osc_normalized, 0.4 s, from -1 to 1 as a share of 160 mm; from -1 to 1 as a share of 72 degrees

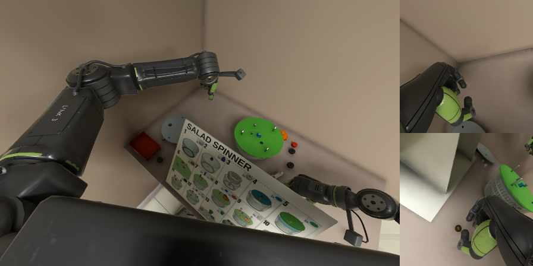R 250 -302 28, 1 5 -100, 48 88 5, 9, tips 17 30 106, 18 64 107, 6 43 75, -10 40 66, -21 39 60. L 592 33 170, 1 0 -100, -100 0 -1, 9, tips 17 -30 106, 18 -65 108, 6 -44 74, -10 -40 66, -22 -39 60. Base. Head 9 56. Camera 93 8 611, 55 8 -83, 15 -99 0

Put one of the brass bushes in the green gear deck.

[0.000, 0.016, -0.155, 0.000, 0.000, 0.000, 0.82, 0.000, 0.000, 0.000, 0.000, 0.000, 0.000, 0.000, 0.000, 0.000, 0.000, 0.000, 0.000, 0.000, 0.000, 0.000, 0.000, 0.000, 0.000, 0.000, 0.000, 0.000, 0.80, 0.000, 0.000, 0.000, 0.000, 0.000, 0.000, 0.000, 0.000, 0.000, 0.000, 0.000, 0.000, 0.000, 0.000, 0.000, 0.000, 0.000, 0.000, 0.000, 0.000]
